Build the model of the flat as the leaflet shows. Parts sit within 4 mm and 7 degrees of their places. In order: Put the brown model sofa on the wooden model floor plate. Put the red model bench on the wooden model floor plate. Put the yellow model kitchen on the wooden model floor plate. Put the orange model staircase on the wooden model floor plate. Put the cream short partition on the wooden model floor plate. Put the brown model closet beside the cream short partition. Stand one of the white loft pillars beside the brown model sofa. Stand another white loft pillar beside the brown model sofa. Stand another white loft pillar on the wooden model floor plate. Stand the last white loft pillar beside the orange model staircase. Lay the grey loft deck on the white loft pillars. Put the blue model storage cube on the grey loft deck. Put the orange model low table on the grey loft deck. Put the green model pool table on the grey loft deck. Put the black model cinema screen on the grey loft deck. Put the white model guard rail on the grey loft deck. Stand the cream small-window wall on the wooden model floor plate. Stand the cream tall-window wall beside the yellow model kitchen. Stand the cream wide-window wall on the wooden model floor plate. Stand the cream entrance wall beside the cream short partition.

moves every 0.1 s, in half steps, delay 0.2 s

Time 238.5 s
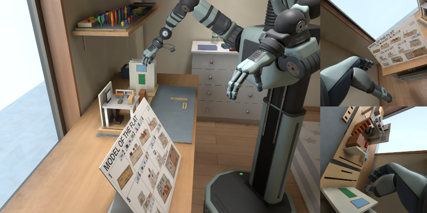C527 R480621627473588539430509430016t513525604i520554606m506554605r492534555e534534591 L558576422501600501594499534081t513510603i518411604m503411605r489410602e596510488

R490498586492448515500e537540672
R491498583490448516500e556562678
R494500571489454514500e563584652
R495504559492462511500e560608629
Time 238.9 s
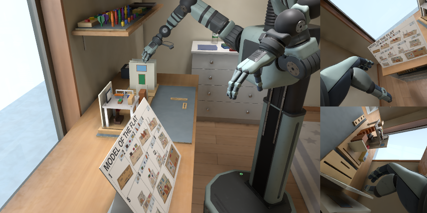C527 R476620644454586521457499410016t513525604i520554606m506554605r492534555e541542626 L557576423501600501594499534081t513510603i518411604m503411605r489410602e596510488

R494508546495472507500e550612593
R498512535497482506500e539598558
R502506521
R504500507
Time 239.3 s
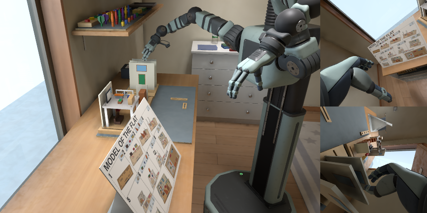C527 R474622655445583502483491402016t513525604i520554606m506554605r492534555e552564647 L558576423501600501594499534081t513510603i518411604m503411605r489410602e596510488

R504496498
hold
hold
R503498496500498500500
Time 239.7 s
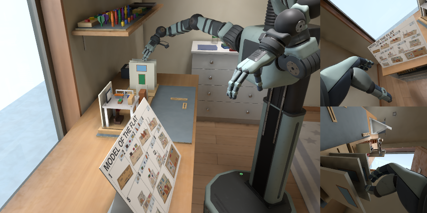C527 R474623657444583501484491402016t513525604i520554606m506554605r492534555e553567648 L558576422501600501594499534081t513510603i518411604m503411605r489410602e596511488

R504502498
R503512501
R503520501
R504522498
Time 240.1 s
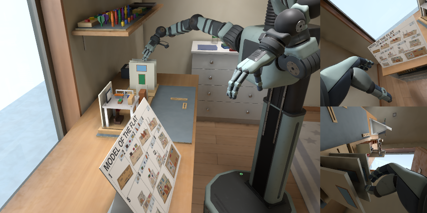C527 R474623657444583500485490402016t513525604i520554606m506554605r492534555e553568648 L557576423501600501594499534081t513510603i518411604m503411605r489410602e596511488

R504520495t500501500i500499500m500499500
R504514495t500505499i500497499m500497499
R503508496t500501500i500499500m500499500
R503502496
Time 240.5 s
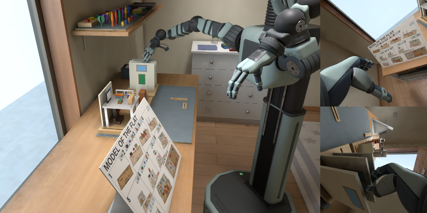C527 R474628657444583500485490402015t513525604i520553605m505553605r492534555e553570648 L557576423501600501594499534081t513510603i518411604m503411605r489410602e596511488

hold
hold
Rt500502500i500497500m500497500
Rt500504500i500494500m500495500
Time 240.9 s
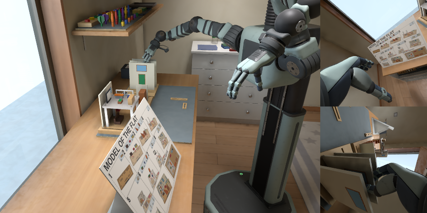C527 R474629657444583500485490402013t513526604i520552606m506552605r492534555e553570648 L558576423501600501594499534081t513510603i518411604m503411605r489410602e596511488

Rt500504500m500495500
Rt500504500i500494500m500495500
Rt500504500i500494500m500495500
Rt500501500i500498499
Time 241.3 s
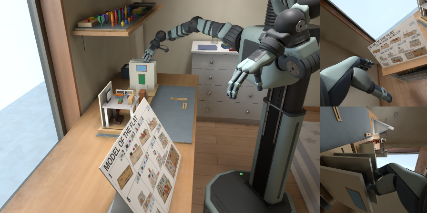C527 R474629657444583500485490402004t513530604i520547606m506547606r492534555e553570648 L557576423501600501594499534081t513510603i518411604m503411605r489410602e596511488

Rt500505498i499496498m499498498
Rt501511496i498494497m499496497r500500498
Rt502515494i499494496m499494496
Rm500495497r500500497
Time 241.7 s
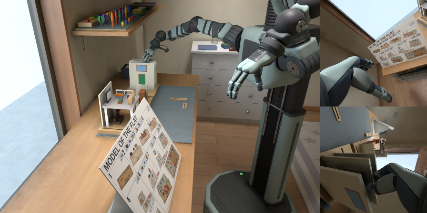C527 R474629657444583500485490402002t513530604i520544606m505545605r492534555e553570648 L558576422501600501594499534081t513510603i518411604m503411605r489410602e596511488

Ri499493496
Rr500500498
Rt501512496r500500498
hold
Ri497492497r500500498
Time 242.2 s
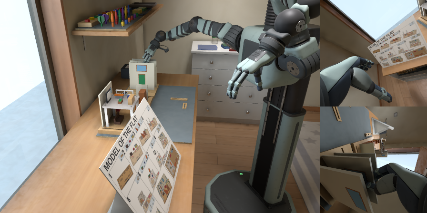C527 R474629657444583500485490402001t513532604i521546605m506546605r492534551e553570648 L557576423501600501594499534081t513510603i518411604m503411605r489410602e596511488

hold
Rr500501498
R505496497
hold
Rr500501499
hold
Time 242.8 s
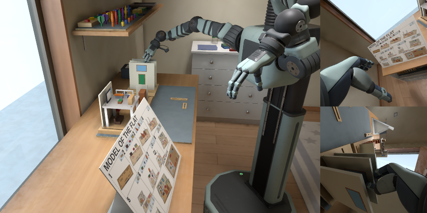C527 R474629657444583500485491402001t513532604i520546606m506546605r492535548e553570648 L557576423501600501594499534081t513510603i518411604m503411605r489410602e596511488

hold
R502488490
R502478486
R503466492
R505460497
R504470500
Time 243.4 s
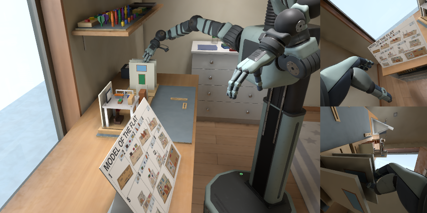C527 R474627656444583500485491402001t513532604i520546605m506546605r492535548e552567647 L557576423501600501594499534081t513510603i518411604m503411605r489410602e596511488

R504486500
hold
hold
R504468498
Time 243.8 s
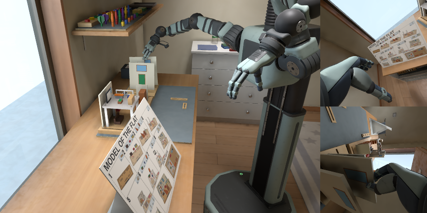C527 R474622656444583500485491402001t513532604i520546605m506546605r492535548e552566647 L558576423501600501594499534081t513510603i518411604m503411605r489410602e596511488

R504434498
R506408499t501511496i499493497m499495498r500501499e513460500
R509398500e519458502
R511392499500502500500t501510496
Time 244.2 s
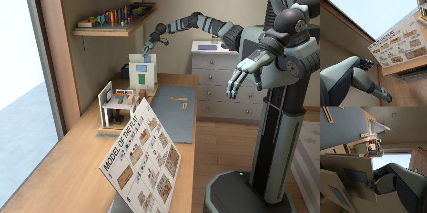C527 R474613656444583500485491402001t513532604i520546605m506546605r492536548e554560647 L557576423501600501594499534081t513510603i518411604m503411605r489410602e596510488

R512394496500504500500
R512396485500506500500
R513406469500508500500
R514430443503510501500
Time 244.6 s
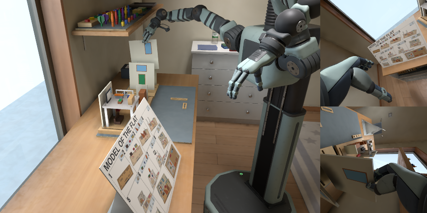C527 R475590656444583502483490402001t513531604i520545605m505546605r492536547e557550646 L558576423501600501594499534081t513510603i518411604m503411605r489410602e596510488

R514458423503514501500e501376407
R510482407501518502500e501384385
R505500396502522504500e496406374
R499518394503524501500
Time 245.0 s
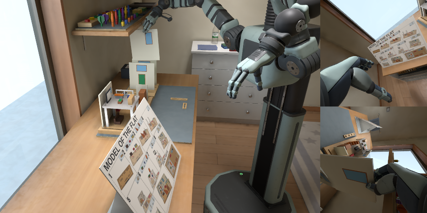C527 R477578643444582508474492404001t512531604i520545605m505546605r492536547e558525627 L557576423501600501594499534081t513510603i518411604m503411605r489410602e596511488

R494528397503526501500
R487532396503528501500
R482536396503530501500
R474536398504534498500
